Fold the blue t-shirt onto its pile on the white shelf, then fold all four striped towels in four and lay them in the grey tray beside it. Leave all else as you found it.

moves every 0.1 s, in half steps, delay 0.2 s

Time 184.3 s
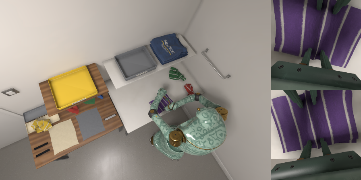C567 R616902367485597519581500559024e691846383 L597902393504600495419500442024e564834331

hold
R500504500500500500494 L499504498500498500494
hold
hold
hold
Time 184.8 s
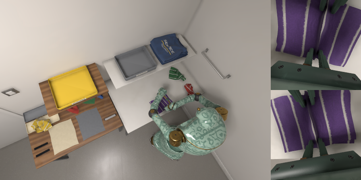C567 R616902367486597520581500559018e691846383 L597902393504600495419500441018e564834331

R503504501500500500493 L499504498499500498493
hold
hold
hold
R500504500499500498496 L499504498500500500496
hold
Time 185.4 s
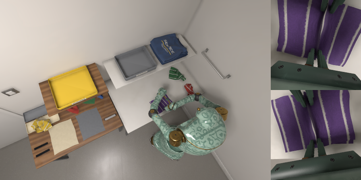C567 R616902367485597520581500559012e691846383 L598902393504600495419500441012e564834331

hold
hold
R502504499500500500497 L499504498498500501497
hold
hold
L496506498
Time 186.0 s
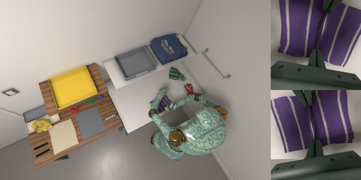C567 R616902367486597520581500559003e690846383 L598902393504600495419500442002e564834331

L496506498500498500497
hold
hold
L497506499498500501504
hold
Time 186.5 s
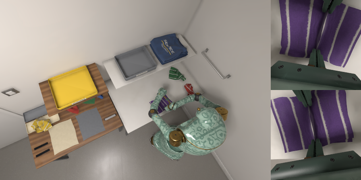C567 R616902367486597520581500559003e691846383 L598902393504600495419501441002e564834331

hold
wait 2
R502498499 L496500498
R502492499 L496494498
R499486498 L497486499
R499480498 L500480500
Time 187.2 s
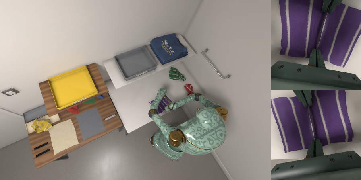C567 R616901367486597520581500559003e691846383 L598902393504600494419500442002e564833331

R500476500 L500478500
R502476499 L500476500
R502474499 L502472499
R500472500 L501472497
R500468500 L499470498
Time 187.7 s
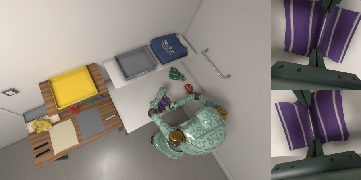C567 R616897367486597519581500559003e690843384 L597897393504600494419500441002e562831331

R499466498 L500466500
R502464499 L500462500e490474506
R502460499 L500460500
R500458500 L501458497
R499456498 L501456497
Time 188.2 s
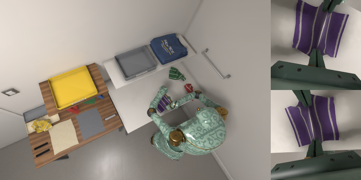C567 R616888367486597519581500559003e689839387 L597888393504600495419500441002e560826332

R502452499e491474512 L500452500
R502448499 L500450500
R502448499 L500448500
R499450498 L499448498
R500470500 L501468497
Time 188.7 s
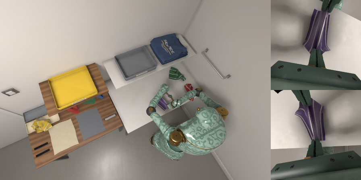C567 R616875367486597519581500559003e686831391 L597876393504600494419500441002e557819333

R502488499 L502488499
hold
hold
hold
hold
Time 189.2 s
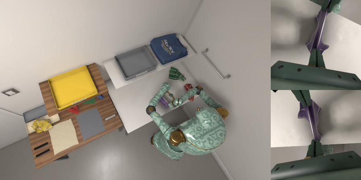C567 R616868367486597519581500559003e685825393 L597869393504600494419500441002e556815334

hold
hold
hold
hold
hold
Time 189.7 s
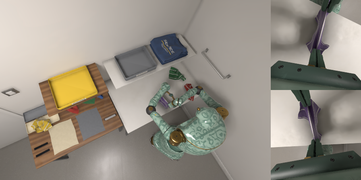C567 R616869367486597519581500559003e685825393 L597869393504600494419500441002e556815334

hold
hold
hold
hold
R499496498 L500496500
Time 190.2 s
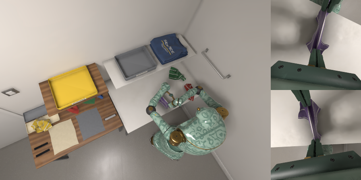C567 R616869367486597519581500559003e685825393 L597869393504600494419500441002e556815334

R499488498e499466505 L500488500501500502500e502488499
R500476500e500436507 L502476499e504474495
R502464499e504422502 L501462497e509464492
R503456498e504416500 L501454497e511456491
R502446499e503410498 L500446500e509450492
